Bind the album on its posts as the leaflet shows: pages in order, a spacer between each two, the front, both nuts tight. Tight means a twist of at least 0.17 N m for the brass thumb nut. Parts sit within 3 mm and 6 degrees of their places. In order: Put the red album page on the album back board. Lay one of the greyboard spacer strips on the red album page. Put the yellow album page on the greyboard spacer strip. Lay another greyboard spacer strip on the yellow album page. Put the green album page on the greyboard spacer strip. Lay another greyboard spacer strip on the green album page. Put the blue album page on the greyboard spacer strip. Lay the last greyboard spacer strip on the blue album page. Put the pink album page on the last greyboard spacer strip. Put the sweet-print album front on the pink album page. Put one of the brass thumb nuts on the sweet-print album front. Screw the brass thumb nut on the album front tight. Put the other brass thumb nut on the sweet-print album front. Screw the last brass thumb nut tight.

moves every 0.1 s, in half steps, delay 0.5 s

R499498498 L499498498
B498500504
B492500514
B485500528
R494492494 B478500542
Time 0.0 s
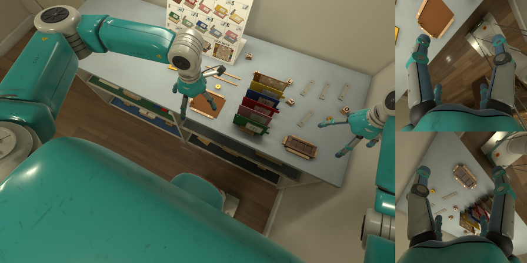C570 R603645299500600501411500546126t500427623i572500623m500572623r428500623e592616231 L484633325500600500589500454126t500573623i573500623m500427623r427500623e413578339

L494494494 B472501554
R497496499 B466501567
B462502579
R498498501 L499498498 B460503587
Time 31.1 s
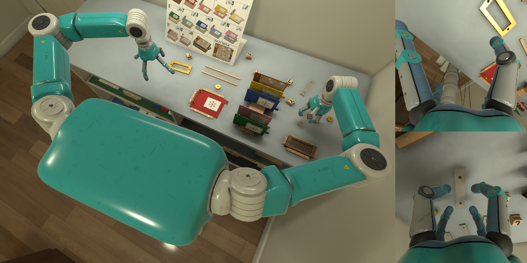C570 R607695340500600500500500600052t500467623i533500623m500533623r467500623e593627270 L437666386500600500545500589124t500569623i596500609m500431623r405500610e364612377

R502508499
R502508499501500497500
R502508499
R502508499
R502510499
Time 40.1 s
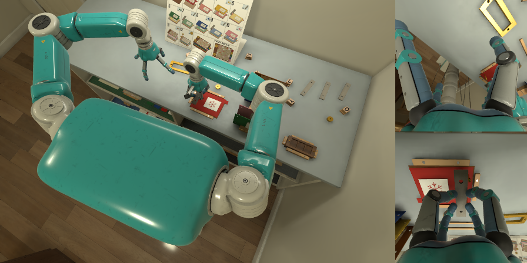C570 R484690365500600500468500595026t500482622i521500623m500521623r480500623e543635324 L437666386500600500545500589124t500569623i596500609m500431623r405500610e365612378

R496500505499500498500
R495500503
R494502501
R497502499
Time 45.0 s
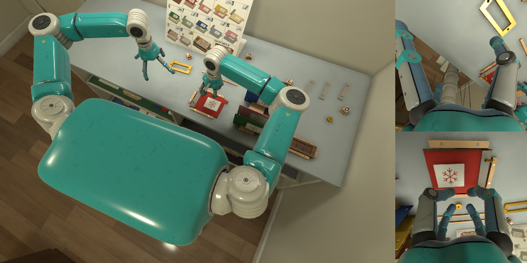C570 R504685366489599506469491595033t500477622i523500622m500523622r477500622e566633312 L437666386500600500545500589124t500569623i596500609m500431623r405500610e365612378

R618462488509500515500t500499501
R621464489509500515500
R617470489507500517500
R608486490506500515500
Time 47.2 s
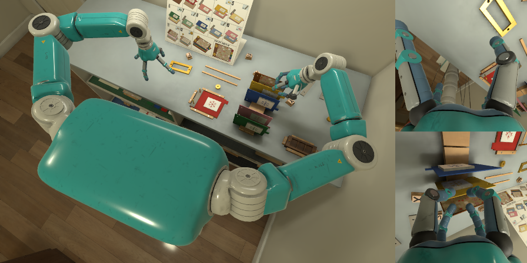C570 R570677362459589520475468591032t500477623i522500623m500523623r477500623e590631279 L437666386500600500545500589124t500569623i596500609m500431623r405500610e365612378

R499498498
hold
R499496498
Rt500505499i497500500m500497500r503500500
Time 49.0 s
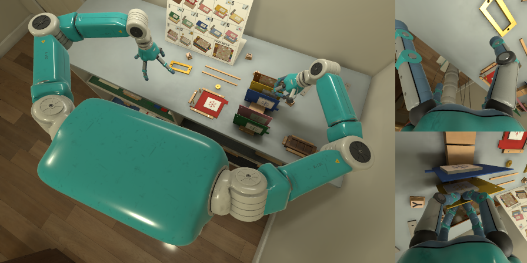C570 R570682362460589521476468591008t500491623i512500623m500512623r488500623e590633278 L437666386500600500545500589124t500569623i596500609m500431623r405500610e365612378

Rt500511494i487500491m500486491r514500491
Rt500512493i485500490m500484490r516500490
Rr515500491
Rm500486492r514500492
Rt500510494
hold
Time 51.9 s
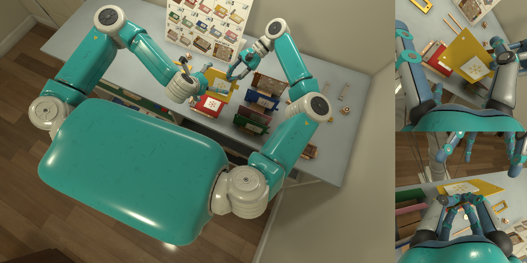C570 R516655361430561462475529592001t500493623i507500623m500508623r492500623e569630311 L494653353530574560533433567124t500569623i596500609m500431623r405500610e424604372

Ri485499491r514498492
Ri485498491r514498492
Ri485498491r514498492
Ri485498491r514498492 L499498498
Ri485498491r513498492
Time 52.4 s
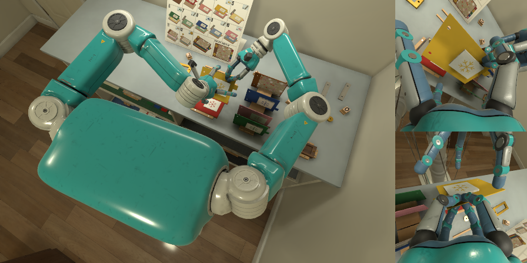C570 R516655361430561462475530592001t500493623i507500623m500508623r492500623e568630311 L499655352530574560533433566124t500569623i596500609m500431623r405500610e430606369

Ri485498491r513498492
Ri485498491r513498493 L500500500502500499500
Ri485498491r513498493 L505512504503500498500
Ri485498491r513498493 L511524510505500497500
Ri485498491r514498492 L511526514
Ri485498491r514498492 L509522515502498496500
Ri485498491r514498492 L508520514
Ri485498491r513498492 L507516512
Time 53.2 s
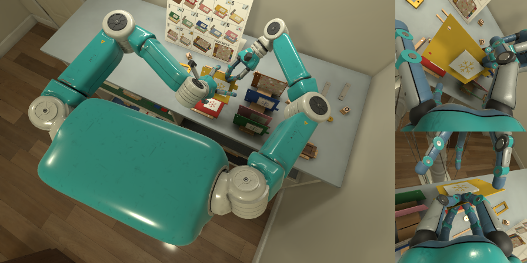C570 R516655361430561462475530592001t500493623i507500623m500508623r492500623e568630311 L500656353531573561533432565124t500569623i596500609m500431623r405500610e430606369

Rt500511494i485498491r513498492 L504508507
Ri485498491r513498492
Ri485498490r513498492
Ri485498491r513498493 Lt500494500m500504500r499500499
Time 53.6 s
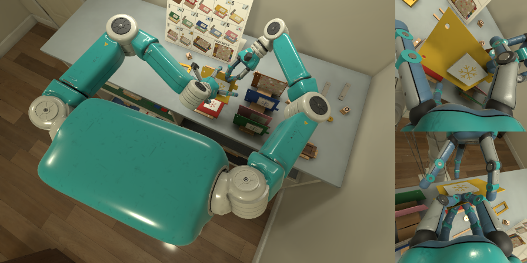C570 R516655361430561462475530592001t500493623i507500623m500508623r492500623e568630311 L502661356532571563531430564124t500569623i596500609m500431623r405500610e431609369

Ri485498491r513498493 Lt500493500m500505500
Ri485498491r513498493 Lm500505500
Ri485498490r514498492 Lm500505500
Ri485498490r514498492 Lt500499500m500505500
Ri485498490r514498492 Lt500498500m500505500
Ri485498490r514498492 Lt500497500m500505500
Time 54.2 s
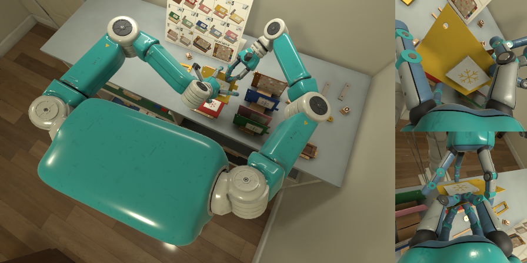C570 R516655361430561462475530592001t500493623i507500623m500508623r492500623e568630311 L503663357532571563530430564119t500566623i596500609m500433623r405500610e431611369

Ri485498491r514498493 Lt500497500m500505500
Ri485498491r514498493 Lt500497500m500505500
Ri485498491r514497492 Lt500499501m500503501
Ri485498491m500487493r514497492 Lt500495501i498500502m500509501r501500500
Ri485497491r514497492 Li495500504m500510501r503500503
Ri485497491r513497492 Lt500493500i494500505m500511500r505500504
Ri485497491r513497492 Li495500504r504500503
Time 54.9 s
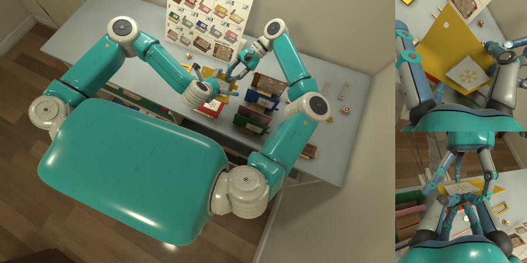C570 R516655361430561462475530592001t500493623i507500623m500508623r492500623e568630311 L503663357532571563530430564104t500559623i596500609m500442623r405500610e431611369

Ri485497491r514497492 Li495500504
Ri485497491r514497492 Li495500504r503500502
Ri485497491r514497492 Lr504500502
Rt500508495i489498493m500490494r510498494 Lt500492500i498500501m500509500r504500503
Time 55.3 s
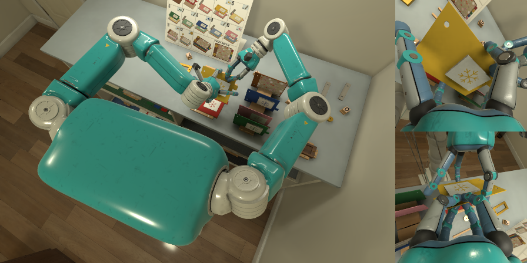C570 R516655361430561462475530592001t500493623i507500623m500508623r492500623e568630311 L503663357532571563531430564101t500559623i592500612m500444623r409500613e431611369

Rt500503498i496499498m500496498r504499498 Lt500491500m500508500r504500503
Rt500499500i501500500m500501500r499500500 Lr504500502
Rt500498500i502500500m500502500r498500500 Lr499500499
Rt500497500i503500500m500503500r497500500 Lr498500499
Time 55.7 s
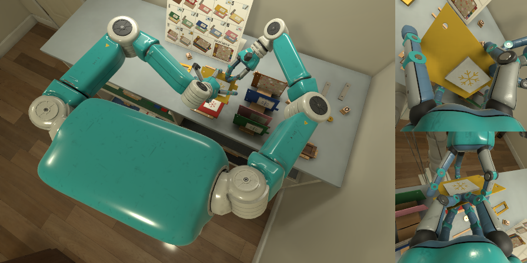C570 R516655361430561462475530592002t500493623i507500623m500508623r492500623e568630311 L503663357532571563530430564096t500557623i587500616m500448623r413500616e431611369

Rt500496500i504500500m500504500r496500500 Lr501500500
Rt500491500i509500500m500509500r492500500 Lt500493501r502500501
Rt500491500i507500500m500507500r494500500 Lr501500500
Rt500493499m500504500 Lr502500501
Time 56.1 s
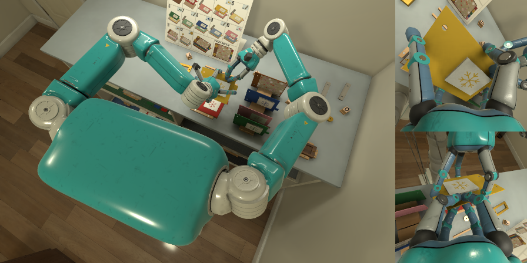C570 R516655361430561462475530592005t500492623i509500623m500510624r491500624e568630311 L503663358531571563530430564093t500556623i585500617m500449623r418500619e431611369

Rt500499500
R500496500t500498500i505500500m500504500r495500500 L498498497t500493500r503500502
R509488504t500490500i513500500m500512500r487500500 L493510488
R521478508500502500500t500486500i515500500m500515500r485500500 L487524478497500502500
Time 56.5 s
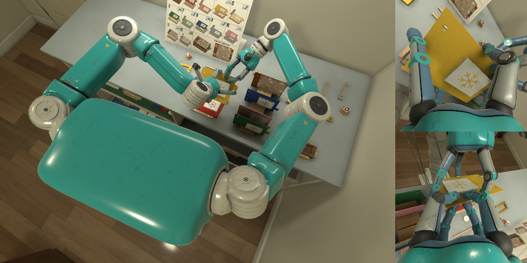C570 R516655361430561462475530592017t500485623i514500623m500515623r485500623e568630311 L503663357532571563530430564093t500555623i584500618m500449623r418500619e431611369

R541470506500506493500 L480542477482500508500
R554470496503512482500 L476556486465500516500r501500500
R547488470504522467500 L480552505455500522500
R535510445505532457500 L485544518449500523500
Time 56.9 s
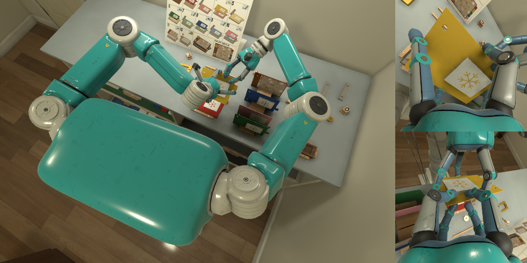C570 R516655361430561462475530592026t500480623i519500623m500519623r481500623e568630311 L503663357532571563530430564093t500555623i583500619m500449623r419500619e431611369

R529524427506536452500 L488540526449500523500r502500501
R526526422507536449500 L489544528447500524500
R524526423509536448500e547458423 L489550525454500520500
R524528423507536449500 L491554517467500515500
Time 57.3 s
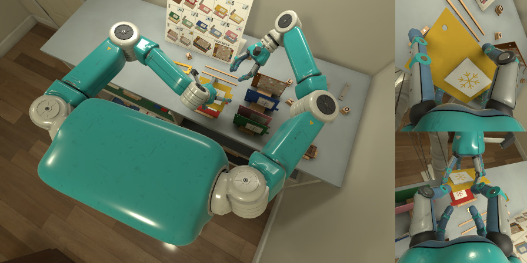C570 R526650362434568467484530594052t500467623i532500623m500532624r468500623e571625310 L498674354525583549536445575093t500555623i583500619m500449623r419500619e429616370

R524526423507536449500 L495542508482500508500
R523526426507536449500 L498524501
R518520440506530459500 L499510498
R512514458503522470500
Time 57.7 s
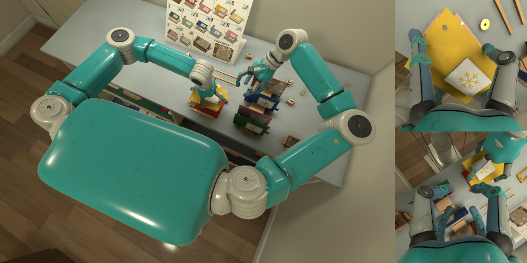C570 R532656347457589486520525595053t500467623i533500623m500533624r467500623e585620292 L496684358508599513542484589093t500555623i583500619m500449623r419500619e422624373

R507506477
R502500492500504496500
hold
hold
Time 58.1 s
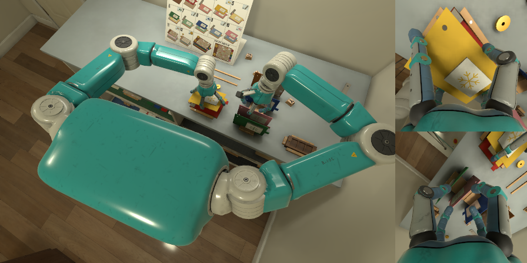C570 R538663332490599499550506586053t500467623i533500623m500533624r467500623e591612279 L495693360503600501543498590093t500555623i583500619m500449623r419500619e422630372

hold
L501502502508502502500
L503506501516502504500
L504508500521504504500
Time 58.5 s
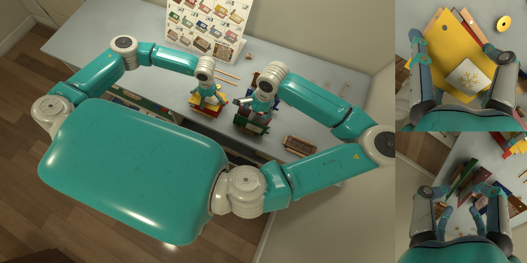C570 R540665328500600501557500582053t500467623i533500623m500533624r467500623e592611277 L495693360503600501543497590093t500555623i583500619m500449623r419500619e422631372

L503508501519504505500
L503502501511502503500
hold
hold
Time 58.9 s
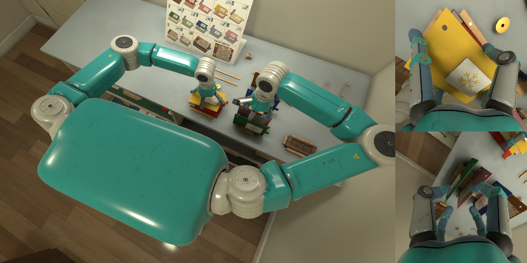C570 R540665328500600500557500582053t500467623i533500623m500533624r467500623e592611278 L495694360502600507544493590093t500555623i583500619m500449623r419500619e424630371

L499498498
hold
hold
hold
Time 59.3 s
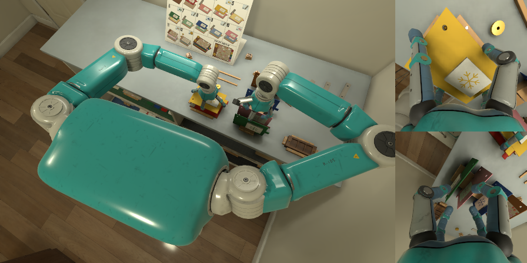C570 R540665328499600500557500582053t500467623i533500623m500533624r467500623e592611278 L496695361500599516545486588093t500555623i583500619m500449623r419500619e426629370

L496496498
hold
hold
L499498498
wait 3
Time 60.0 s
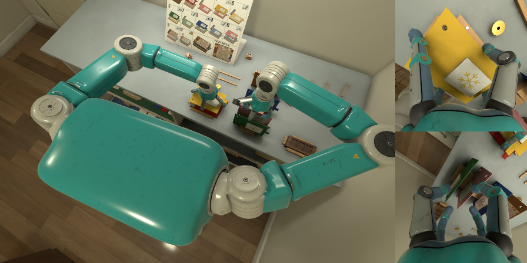C570 R540665328499600500557500582053t500467623i533500623m500533624r467500623e592611278 L495695361500599516545486588093t500555623i583500619m500449623r419500619e426629370

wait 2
L499496498
L499496498502500499500
L499498498
L499500498
L499502498
L501502497
L499502498
L499502498
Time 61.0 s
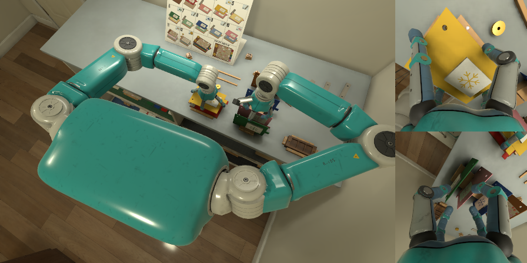C570 R540665328499600500557500582053t500467623i533500623m500533624r467500623e592611278 L495695361500599516545485588093t500555623i583500619m500449623r419500619e426629370

L499502498
L499502498
L499502498
L499504498
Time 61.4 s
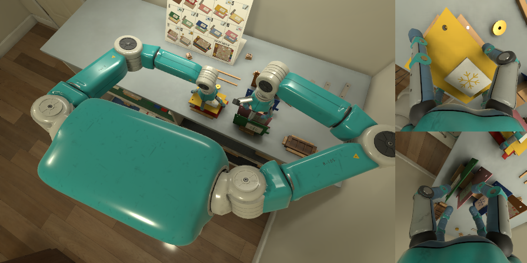C570 R540665328499600500557500582053t500467623i533500623m500533624r467500623e592611278 L495696360500599517545485588093t500555623i583500619m500449623r419500619e426630370

L499508498
L499496498
hold
hold
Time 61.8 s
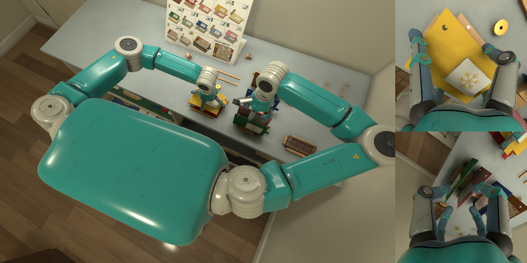C570 R540665328499600500557500582053t500467623i533500623m500533624r467500623e592611278 L495697360500599517545485588093t500555623i583500619m500449623r419500619e426630370

hold
hold
hold
L500490500
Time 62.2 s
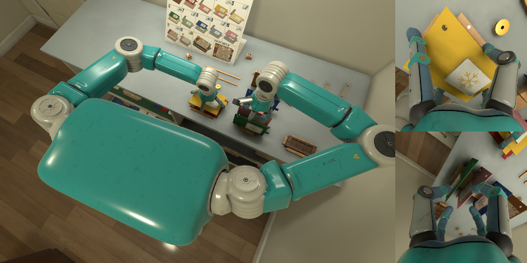C570 R540665328499600500557500582053t500467623i533500623m500533624r467500623e592611278 L495697360500599517545485588093t500555623i584500618m500449623r420500620e426630370

L500482500
hold
hold
hold
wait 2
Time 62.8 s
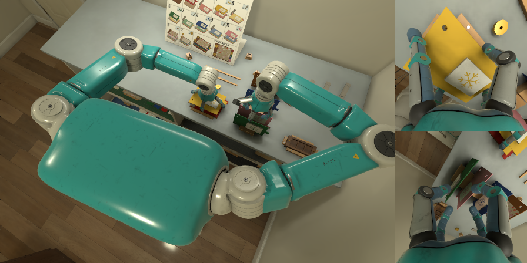C570 R540665328499600500557500582053t500467623i533500623m500533624r467500623e592611278 L495696361500599517545485588093t500555623i584500618m500449623r420500620e426630370

hold
L499496498
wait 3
L499496498498502497500
L497496499496502493500
L497498499496500493500
L499500498
L499502498
L499502498
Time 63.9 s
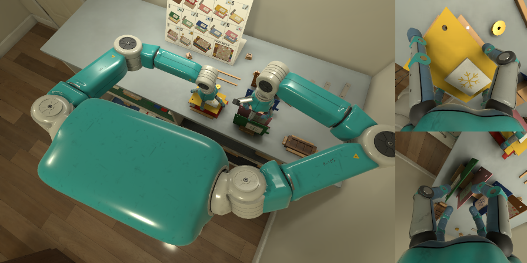C570 R540665328499600500557500582053t500467623i533500623m500533624r467500623e592611278 L495695360501599516545485588093t500555623i584500618m500449623r420500620e425629370

L499502498
L499502498
L499502498
L499502498
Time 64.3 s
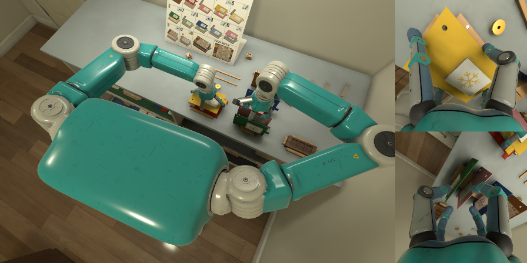C570 R540665328499600500557500582053t500467623i533500623m500533624r467500623e592611278 L495695361504599514545485588093t500555623i584500618m500449623r420500620e423630371

L499502498
L499504498
L499508498
L499496498
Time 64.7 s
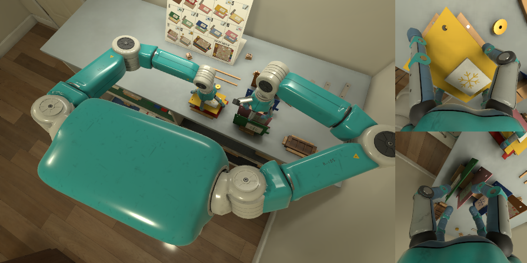C570 R540665328499600500557500582053t500467623i533500623m500533624r467500623e592611278 L495697361504599514545486588093t500555623i584500618m500449623r420500620e423631371

hold
hold
hold
hold
